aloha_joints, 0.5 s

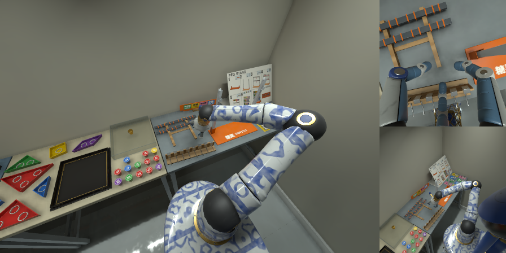R joints 82 60 85 128 88 -55 8, 495 -136 110, 41 -9 -91, -68 -70 -24, 52, tips 0 -34 146, 30 17 146, -30 17 146. Torso joints 536. Base. Head -22 48. Camera 13 121 739, 62 -25 -74, -38 -93 0
[1.435, 1.039, 1.489, 2.234, 1.541, -0.963, 0.148, 0.37, 0.000, -0.034, 0.146, 0.030, 0.017, 0.146, -0.030, 0.017, 0.146, 0.536, 0.000, 0.000, 0.000, -0.384, 0.839]

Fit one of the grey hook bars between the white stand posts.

[0.969, 1.100, 1.340, 1.826, 1.770, -1.188, 0.354, 0.36, 0.000, -0.034, 0.146, 0.030, 0.017, 0.146, -0.030, 0.017, 0.146, 0.536, 0.000, 0.000, 0.000, -0.384, 0.839]
